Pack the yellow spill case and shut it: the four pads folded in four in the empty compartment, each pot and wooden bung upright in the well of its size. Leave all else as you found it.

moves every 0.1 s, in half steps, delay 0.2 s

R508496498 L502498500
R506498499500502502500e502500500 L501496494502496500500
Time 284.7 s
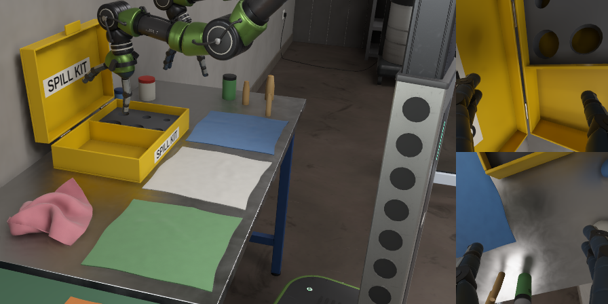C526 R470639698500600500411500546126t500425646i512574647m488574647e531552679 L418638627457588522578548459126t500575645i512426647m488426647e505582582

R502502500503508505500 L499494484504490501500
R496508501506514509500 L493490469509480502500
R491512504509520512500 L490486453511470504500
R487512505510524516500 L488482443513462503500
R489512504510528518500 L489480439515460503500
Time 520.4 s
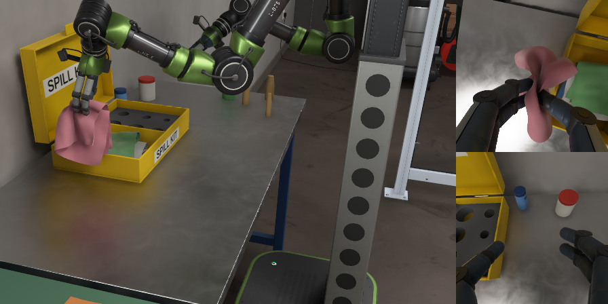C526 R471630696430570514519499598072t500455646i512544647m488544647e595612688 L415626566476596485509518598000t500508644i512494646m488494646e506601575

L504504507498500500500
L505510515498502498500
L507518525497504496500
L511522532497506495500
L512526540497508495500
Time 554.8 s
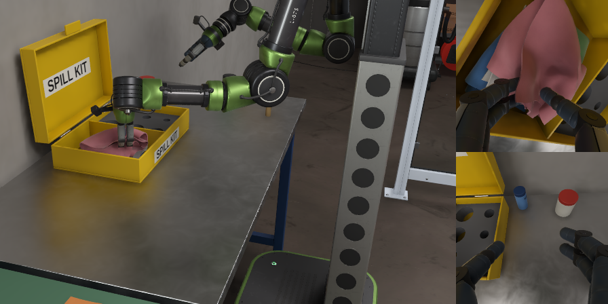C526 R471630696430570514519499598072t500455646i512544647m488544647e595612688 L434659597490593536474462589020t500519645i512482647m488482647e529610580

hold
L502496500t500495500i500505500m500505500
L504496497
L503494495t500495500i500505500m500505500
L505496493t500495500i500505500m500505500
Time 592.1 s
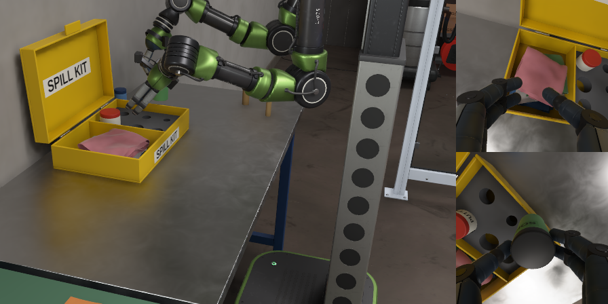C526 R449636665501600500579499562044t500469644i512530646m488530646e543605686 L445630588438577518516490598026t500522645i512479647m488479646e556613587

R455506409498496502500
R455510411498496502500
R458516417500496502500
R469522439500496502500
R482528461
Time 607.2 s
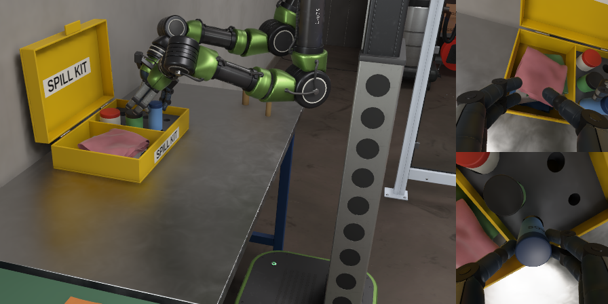C526 R451650634500600500570500572033t500474645i512525646m488525647e544605677 L445630587438577518516490598026t500522645i512479647m488479646e555613587

R504510501
R502512502
R502514502
R502518502
R502522502
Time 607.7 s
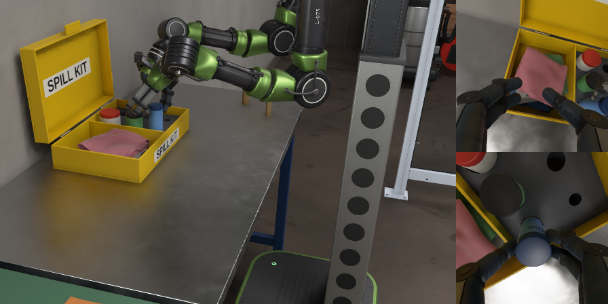C526 R451652634500600500570500572033t500474645i512525646m488525647e544605677 L445630587438577518516490598026t500522645i512479647m488479646e555613587

R502526502
R502526502
R504528501
R502528502
R502522502
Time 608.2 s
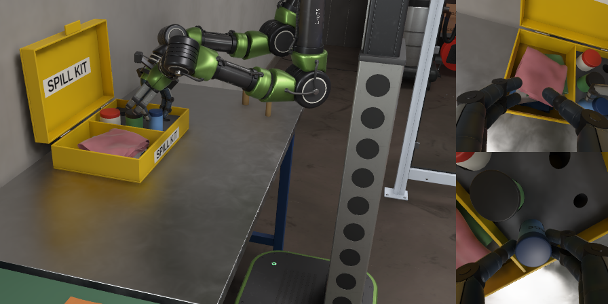C526 R452657634501600500570499572033t500474645i512525646m488525647e544605678 L445630587438577518516490598026t500522645i512479647m488479646e555613587

R502514502
R502506502
hold
hold
hold
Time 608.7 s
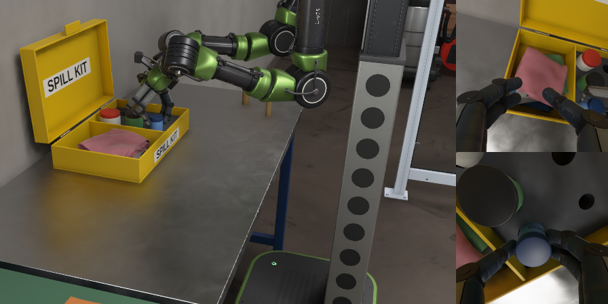C526 R452661634500600500570500572033t500474645i512525646m488525647e544605678 L445630587438577518516490598026t500522645i512479647m488479646e555613587

Rt500508498i500493498m500492498
Rt500501500i500499500m500499500
Rt500499500i500502500m500502500
Rt500498500i500503500m500503500
Rt500497500i500504500m500504500
Rt500494500i500506500m500507500
Rt500494500
Rt500496500m500504500
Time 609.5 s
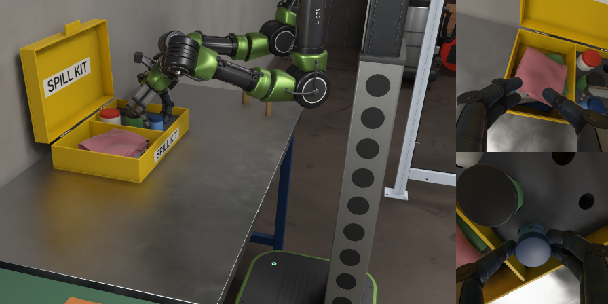C526 R452661634500600500570500572041t500470645i512528646m488528647e545605678 L445630587438577518516490598026t500522645i512479647m488479646e555613587

hold
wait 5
R502492500
R502484500
R502472502
R502462502
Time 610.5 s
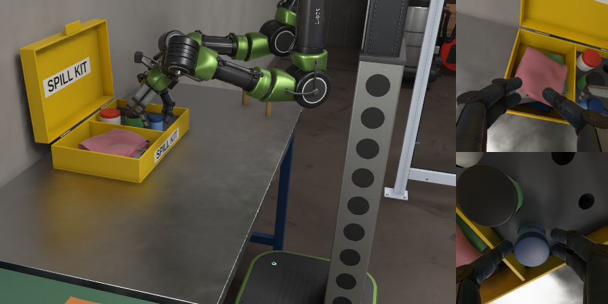C526 R452660634500600500570500572050t500466645i512532646m488533647e544605678 L445630587438577518516490598026t500522645i512479647m488479646e555613587

R505452505
R509448514
R521448534
R533452559
R544460575
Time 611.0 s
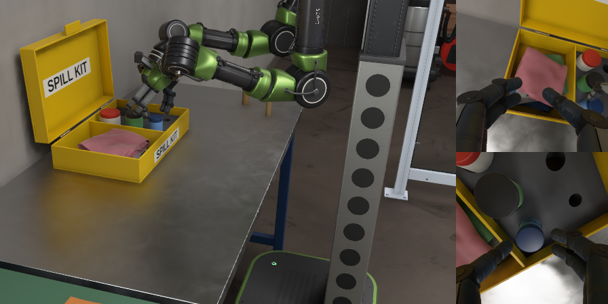C526 R453650637500600500570500572050t500466645i512532646m488533647e546606679 L445630587438577518516490598026t500522645i512479647m488479646e555613587

R550468586
R559478596500502500500
R565486607502506500500
R571492614502510500500
R575494617502512500500
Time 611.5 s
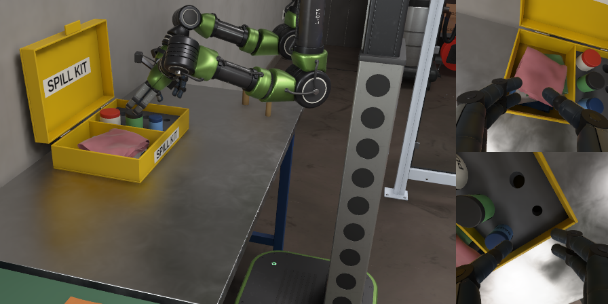C526 R463645654500600500571500571050t500466645i512532646m488533647e557610686 L445630588438577518516490598026t500522645i512479647m488479646e555613587

R578496619500512498500
R580496618500512498500
R580496618500512498500
R581498616502512500500
R583498614502512500500
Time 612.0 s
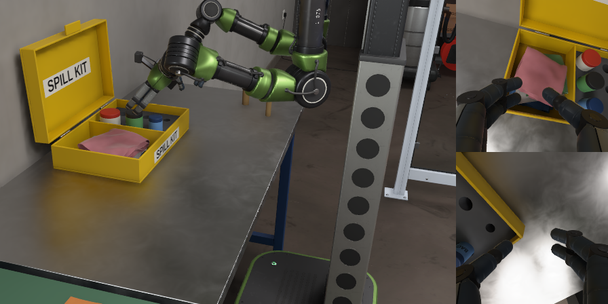C526 R479644678500600499576500565050t500466645i512532646m488533647e575613691 L445630588438577518516490598026t500522645i512479647m488479646e555613587

R583498614502512500500
R585498613502512500500
R587498613502512500500
R588498610502514500500
R588498608502514498500
